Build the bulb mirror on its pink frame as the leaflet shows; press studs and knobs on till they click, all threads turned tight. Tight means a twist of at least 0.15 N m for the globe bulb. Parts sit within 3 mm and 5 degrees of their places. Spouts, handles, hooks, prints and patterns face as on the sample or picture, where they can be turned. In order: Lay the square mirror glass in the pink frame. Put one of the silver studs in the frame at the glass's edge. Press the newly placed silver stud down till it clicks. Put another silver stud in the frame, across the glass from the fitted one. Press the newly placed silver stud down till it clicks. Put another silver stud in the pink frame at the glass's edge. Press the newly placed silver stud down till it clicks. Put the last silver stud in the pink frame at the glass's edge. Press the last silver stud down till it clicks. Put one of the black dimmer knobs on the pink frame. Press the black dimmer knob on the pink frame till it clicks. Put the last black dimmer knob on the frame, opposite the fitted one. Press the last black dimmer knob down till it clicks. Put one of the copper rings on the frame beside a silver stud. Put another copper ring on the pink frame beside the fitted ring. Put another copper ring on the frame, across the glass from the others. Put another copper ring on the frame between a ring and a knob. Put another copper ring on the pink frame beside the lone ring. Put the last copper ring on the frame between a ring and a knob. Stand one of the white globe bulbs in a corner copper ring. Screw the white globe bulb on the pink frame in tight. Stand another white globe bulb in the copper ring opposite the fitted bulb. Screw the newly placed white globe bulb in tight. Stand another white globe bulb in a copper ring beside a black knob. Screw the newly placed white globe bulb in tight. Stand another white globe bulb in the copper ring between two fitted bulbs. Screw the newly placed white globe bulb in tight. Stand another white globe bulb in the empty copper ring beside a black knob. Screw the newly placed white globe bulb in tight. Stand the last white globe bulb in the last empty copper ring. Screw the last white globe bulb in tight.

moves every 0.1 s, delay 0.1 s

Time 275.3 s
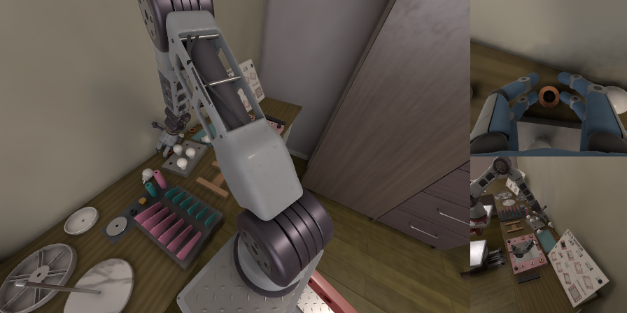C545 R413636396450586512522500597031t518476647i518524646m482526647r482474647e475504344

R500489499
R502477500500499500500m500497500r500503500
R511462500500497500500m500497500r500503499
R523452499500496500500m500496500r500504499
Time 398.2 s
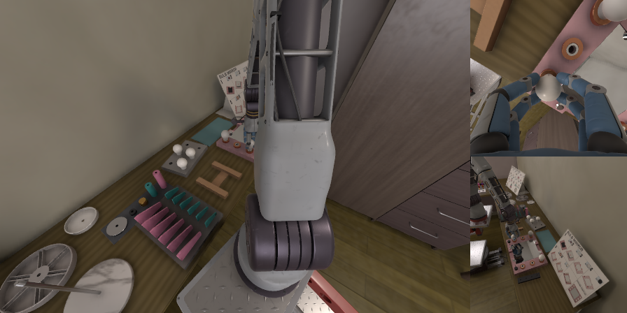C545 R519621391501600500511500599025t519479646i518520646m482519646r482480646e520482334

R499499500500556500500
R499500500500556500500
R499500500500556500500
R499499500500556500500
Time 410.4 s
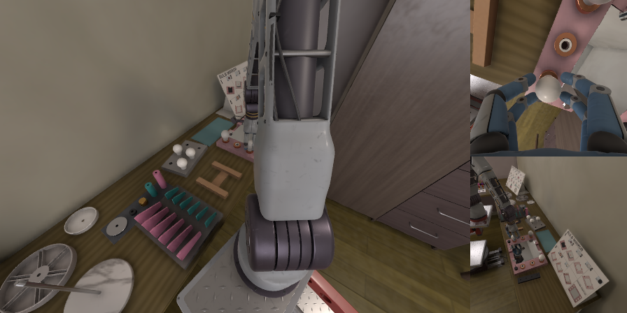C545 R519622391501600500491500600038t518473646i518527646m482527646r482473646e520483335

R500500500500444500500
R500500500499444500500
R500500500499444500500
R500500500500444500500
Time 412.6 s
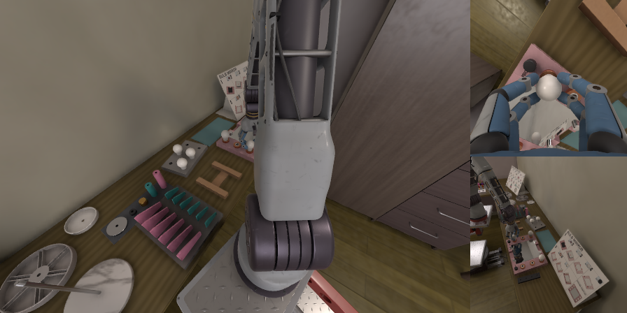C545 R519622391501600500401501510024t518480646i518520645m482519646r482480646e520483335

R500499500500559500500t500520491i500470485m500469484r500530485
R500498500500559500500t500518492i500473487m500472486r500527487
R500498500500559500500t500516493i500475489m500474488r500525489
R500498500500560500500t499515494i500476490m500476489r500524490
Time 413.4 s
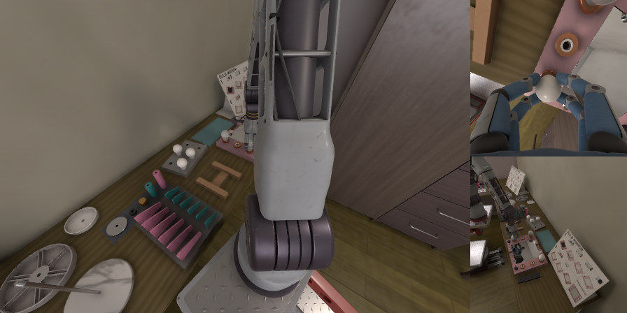C545 R519623391500600500541500591022t519481645i518518645m482518645r482481645e520483336

R500499500500556499500m500478491r500522491
R500499500500542499500
R500499500500526500500
R500499500500519500500t500512495i500482493m500481492r500519492
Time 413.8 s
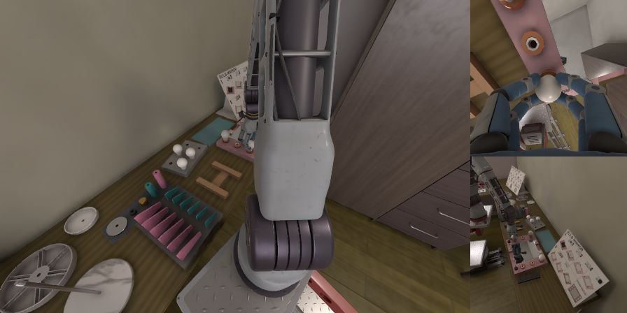C545 R519623391500600500586500552022t519481645i518519645m482518645r482481645e520483335

R500499500500517500500t500509497i500486496m500485495r500515495
R499499500500517500500
R499499500500517500500t499510497i500485495m500484494r500516494
R500499500500517500500t499512496i500482493m500481492r500519493
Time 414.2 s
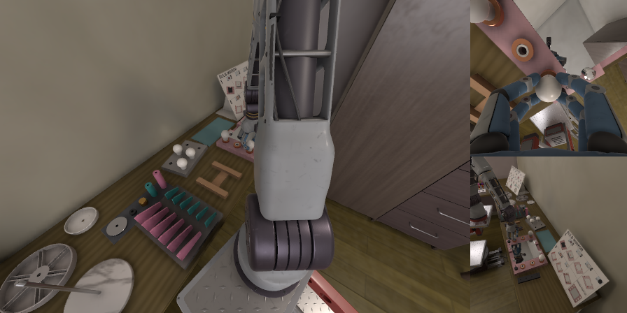C545 R519623391500600500596500528023t519480645i518519645m482519646r482481645e520483335

R500499500500517500500t499513495i500480492m500479491r500520492
R500499500500518500500
R500499500500517500500t500512495i500482493m500480492r500519492
R500499500500513500500i500483493m500481492r500518493
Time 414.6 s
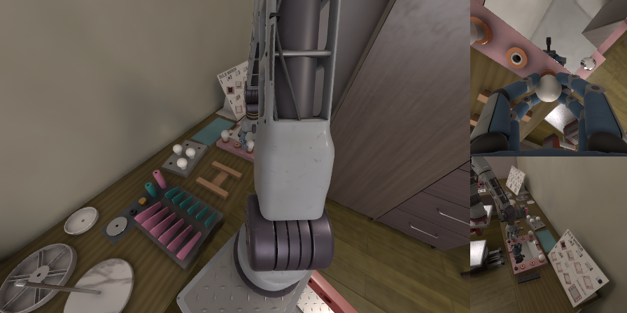C545 R519623391500600500600500500022t518480645i518519645m482519646r482481645e520483335

R500499500500509500500r500517493
R500499500500507500500t500511496i500484494m500482493
R500499500500506500500
R500500500500500500500
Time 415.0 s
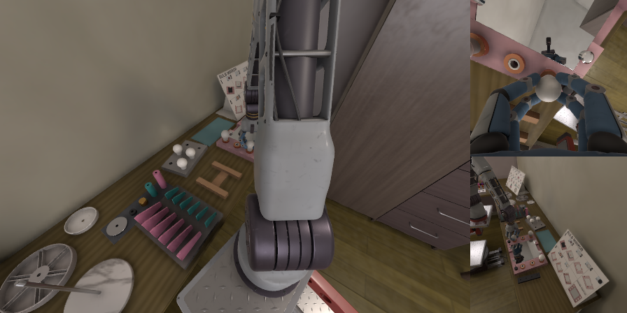C545 R519623391501600500599499489022t519480645i518519645m482519646r482481645e520483335

hold
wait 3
Rt500510496i501485495m501483493r501516494
Rt500505499i500493498m500492498r500507498
Rt500499500i500500501m500500501r500500501
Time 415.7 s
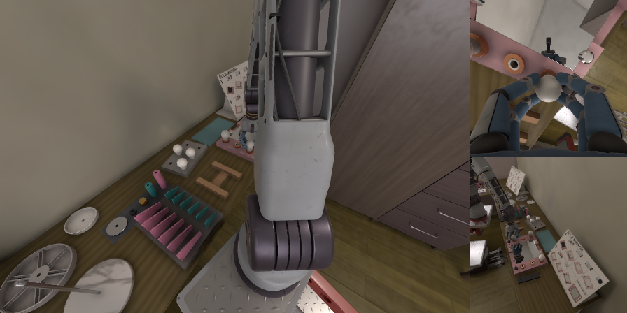C545 R519623391501600500600499491026t519478646i518521646m482521646r482479646e520483335

Ri500501500m500501500r500499500
hold
Rt500500499i500501499m500500499r500499499
Rt500498500i500501500m500501500r500499500
Rt500495500i500504500m500504500r500496500
Ri500504500m500505500r500496500
Rt500498500i500504500r500496500
Rt500499500m500504500
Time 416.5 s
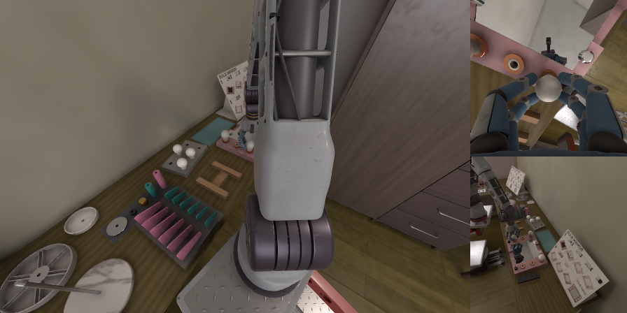C545 R519623391500600500600500491035t519474646i518525646m482525646r482475646e520483335

Ri500502500
Rt500499501i500502501r500499501
Rr500499501
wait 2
R500490500
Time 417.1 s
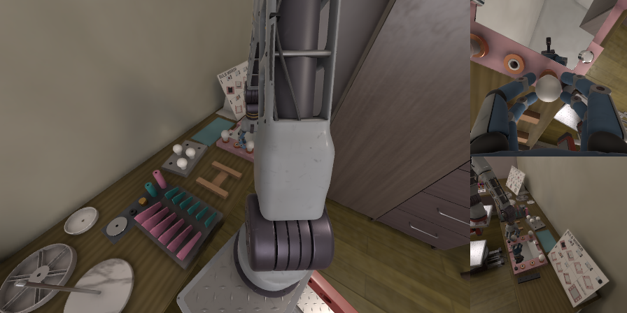C545 R519623391500600500600500491039t519473647i518528647m482527646r482473647e520483335

R500477500500499500500t500499500
R491474499500489500500
R478480497500475500500
R470488496500466500500
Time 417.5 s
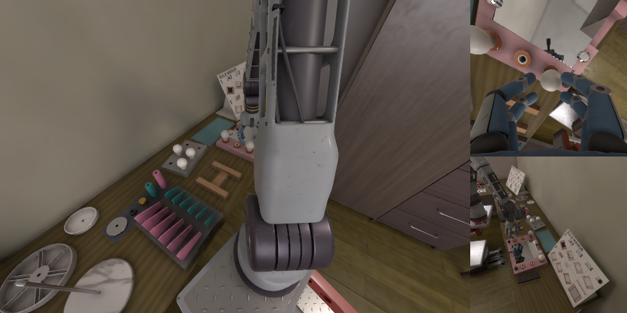C545 R514613391501600500600499509039t519472647i518528647m482527646r482473647e518479328

R468494496500463500500
R467498496499462500500
R467499496499462500500
R468500496500462500500
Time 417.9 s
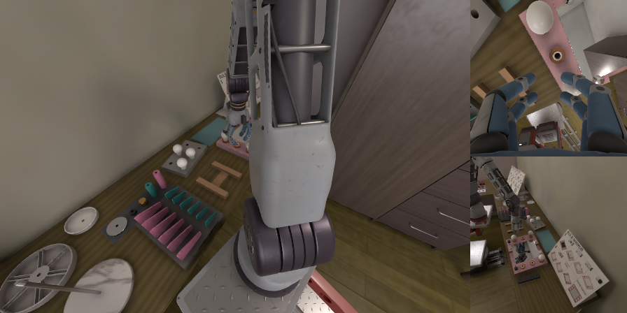C545 R500612389501600500579499561039t519472647i518528647m482527646r482473647e512478327

R468499496500463501500
R468499496500463501500
R467500496500462500500
R467500496500462500500
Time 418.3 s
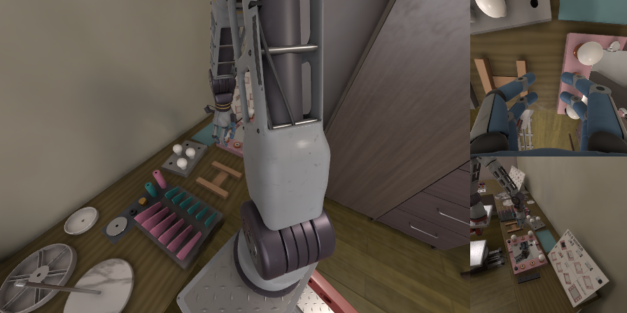C545 R486611387501600500533499594039t519472647i518528647m482527646r482473647e505478326

R468500496500462501500
R468500496500462501500
R467501496499462500500
R467501496499462500500
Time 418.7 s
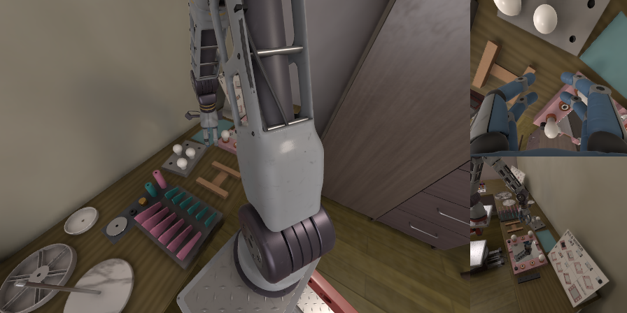C545 R471611385501600500476500597039t519472647i518528647m482527646r482473647e498480326

R468502496500462500500
R468504496500462501500
R468506496500462501500
R469508497500465501500
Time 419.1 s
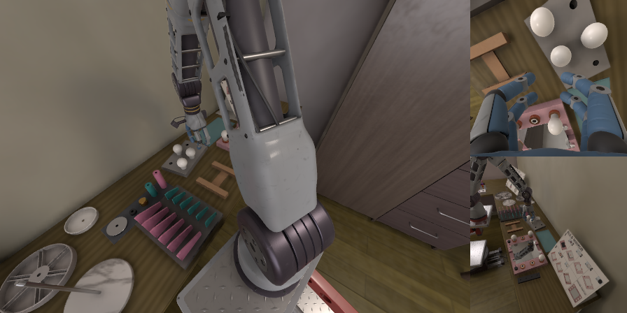C545 R456613384500600500422500563039t519472647i518528647m482527646r482473647e491482326

R472510496500468500500
R481512498500477500500
R490515499500489500500
R497512500500496501500
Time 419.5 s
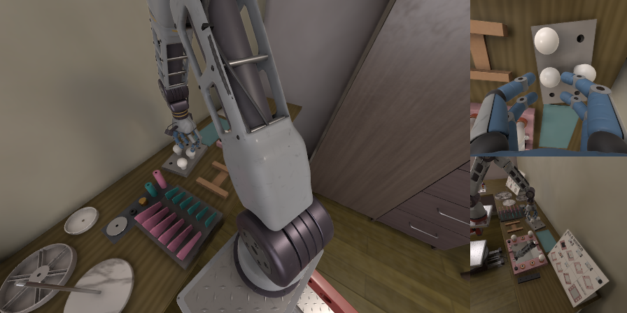C545 R449618383501600500408501540039t519472647i518528647m482527646r482473647e485486329

hold
R500500500
hold
hold
R500507500
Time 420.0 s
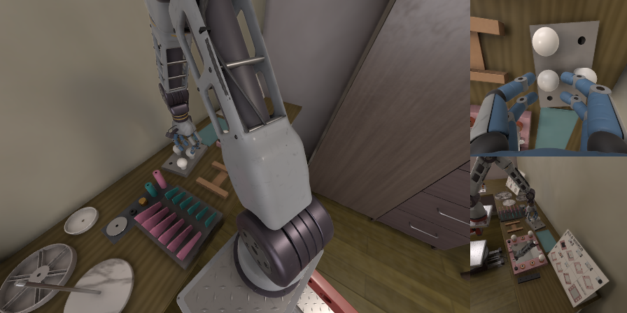C545 R448620383500600500408500538039t519472647i518528647m482527646r482473647e485487329

R500514499
R500517499500500499500
R500514500
R500509500
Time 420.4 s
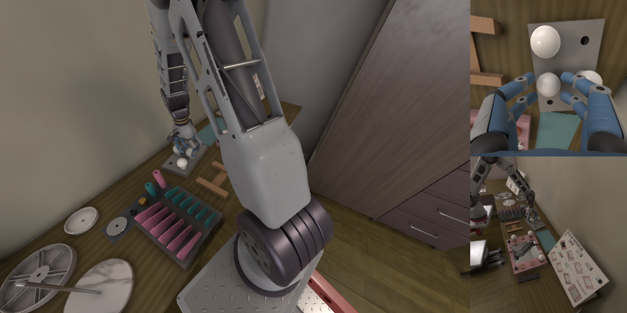C545 R448626382501600500408501538039t519472647i518528647m482527646r482473647e482490332

R500503500
hold
R500500500
Rt500502500i500498500m500499500r500502500
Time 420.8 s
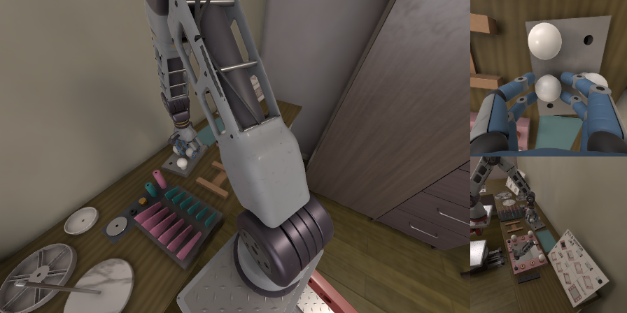C545 R448627382501600500408501538039t519472647i518527647m482527646r482473647e482490333

Rt500505500i500495500m500496500r500505500
Rr500505500
Rt500505500i500495500m500496500r500505500
Rt500501500i500498500m500499500r500502500
Rt500507498i500490497m500490498r500510497
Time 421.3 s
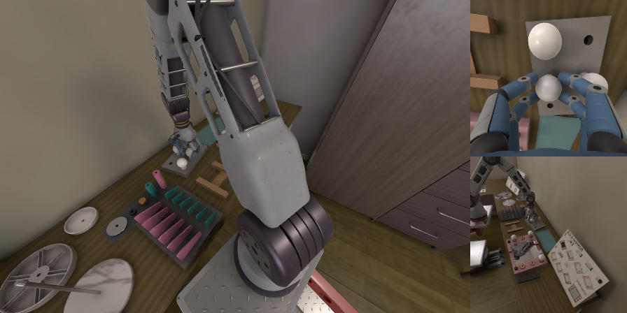C545 R448627382501600500408501538028t519478647i518522647m482523646r482478647e482490333

Rt500513495i500482493m500482494r500518493
Ri500482493r500518493
Rt499509497i500485495m500487495r500515495
R500498500t499507498i500488496m500489496r500512496
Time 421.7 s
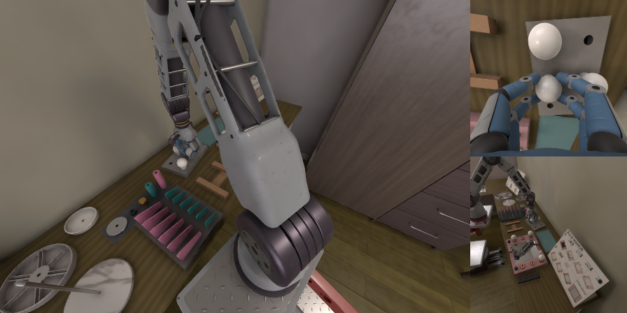C545 R448627382501600500408501538022t519481645i518519645m482520645r482481646e482490333

R500491500t499506498i500489497m500490497
R502483500500499501500m500491497r500511497
R511480503500490501500i500490497
R521482507500479500500t500506498r500510497
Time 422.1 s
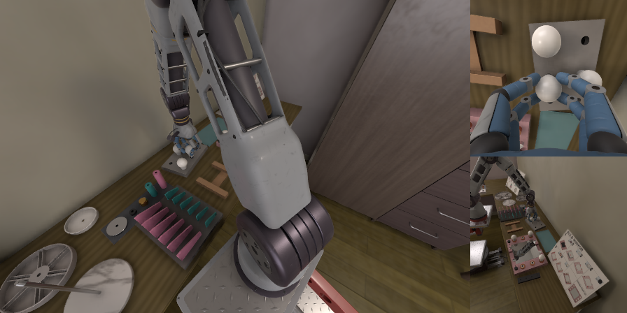C545 R450621383500600500405500533023t519480646i518520646m482520645r482480646e485487330

R530487511500471499500i500491497m500492497
R536493512500465500500t500505498
R538496513500463500500r500509497
R539497513500462500500m500492498
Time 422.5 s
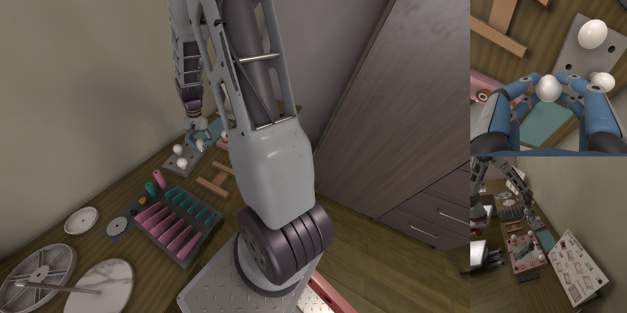C545 R465617388500600500401500484023t519480646i518520646m482520645r482480646e494484330

R539497513500462500500t500506498i500490497m500491497r500511496
R538496513501462500500t500507498i500489496m500490497r500512496
R538496513501462499500i500488496m500489497r500513496
R539496513500462499500r500512496
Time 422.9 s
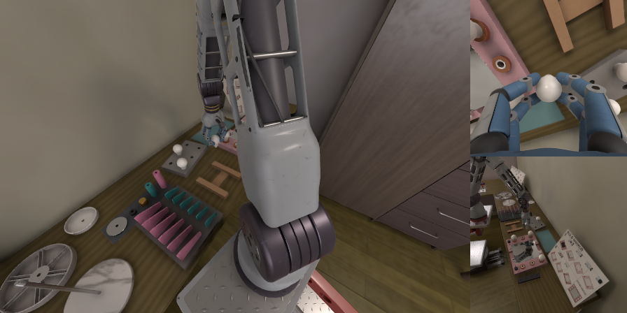C545 R482615394500600500426500433023t519481646i518520646m482520645r482481646e503483332

R538496513500462499500i500489496m500490497
R537496513501463500500t499506498i500490497m500491497r500511497
R535497512501465500500r500510497
R531499510500470499500t499505498i500491497m500492497
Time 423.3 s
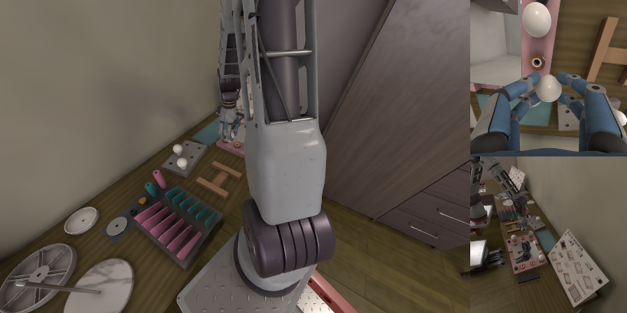C545 R498614399500600501472500404023t519480646i518519646m482520646r482480646e511482334

R519506506500481499500t500505499m500492498r500509497
R508512503500491500500i500492498
R502509501i500491497r500510496
hold
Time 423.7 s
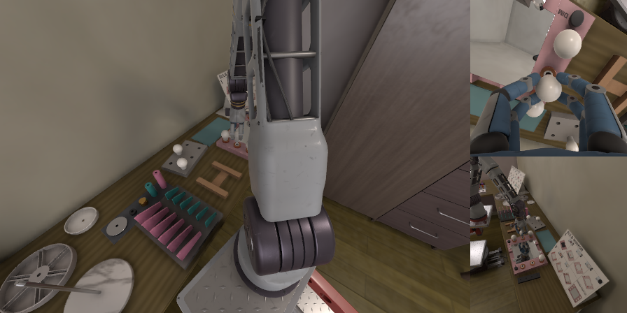C545 R504617401500600500490500401023t519480646i518520646m482520646r482480646e513484337

R500500499t500504499i500493498m500493498r500508498
Rt499503499i500494499m500495499r500506499
R500500500i500495499
Rt499502499m500496499r500505499
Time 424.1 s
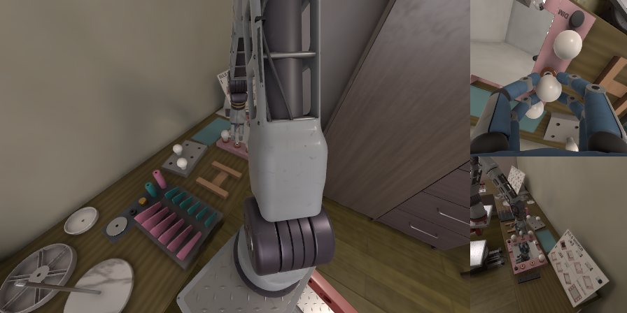C545 R504617401500600500490500401024t519480646i518520646m482521646r482480646e513484337

Ri500496499m500497499r500504499
Rt500501500i500497499r500503499
Rr500504499
R500503501t500503499i500495498m500495498r500506498
R500507501m500496499
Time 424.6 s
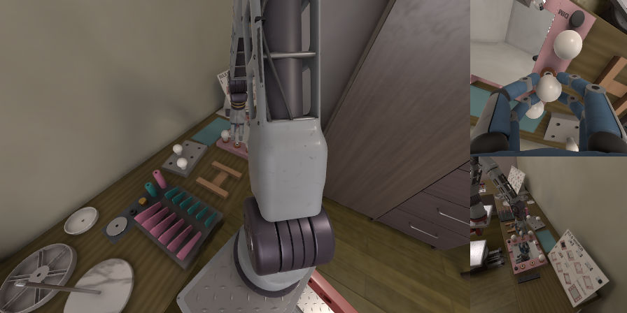C545 R504617401500600500490500401025t519479646i518520646m482521646r482480646e513484337

R500509501t500503499i500496499m500497499r500505499
R500508500m500496499r500506498
Rt500504499i500494498m500494498r500507498
R500501500i500493498
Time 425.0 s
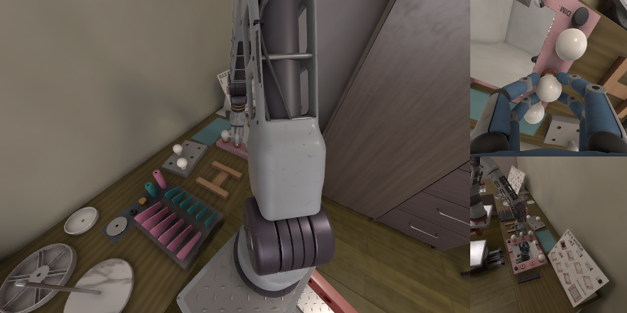C545 R504620401500600500490500401024t519480646i518520646m482521646r482480646e512486339

hold
hold
R500500500500523499500t500503499i500494498r500506498
R500500500500546499500i500495499m500495499
R500501500500554500500
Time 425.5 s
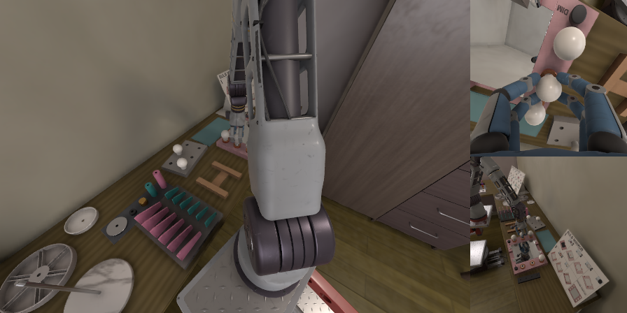C545 R504620401501600500467501406024t519480646i518520646m482521646r482480646e512486339

R500501500500555500500
R500500500500556500500
R500500500500556500500
R500501500500556500500
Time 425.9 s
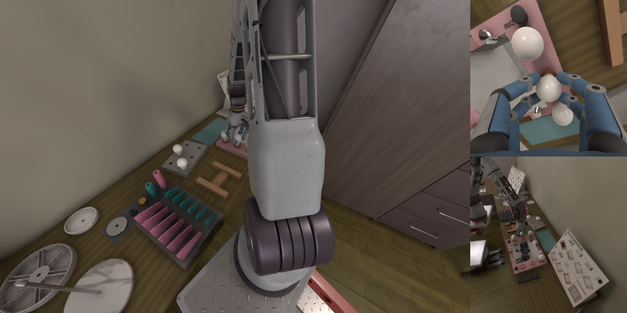C545 R504621401501600500404501471024t519480646i518520646m482521646r482480646e512486339

R500501500500556500500
R500500500500556500500
R500500500500555500500
R500501500500555500500r500505499
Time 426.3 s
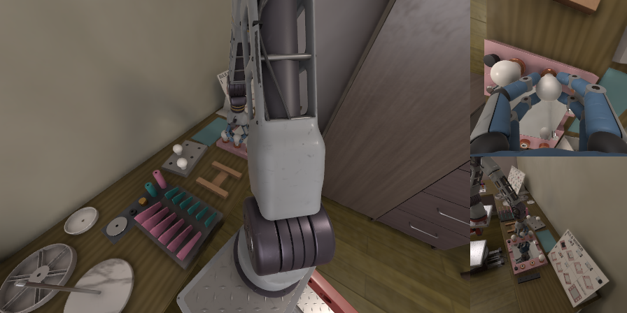C545 R504621401501600500409501542024t519480646i518520646m482521646r482480646e512486339

R500501500500556500500
R500500500500556500500
R500500500500556500500m500496499
R500501500501556500500
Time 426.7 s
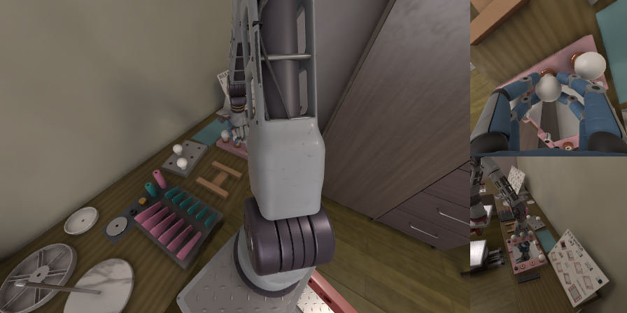C545 R504621401501600500481500598024t519480646i518520646m482521646r482480646e512486339

R500501500501555500500
R500500500500555500500t499502500i500496499r500504499
R500501500500556500500
R500501500500556500500
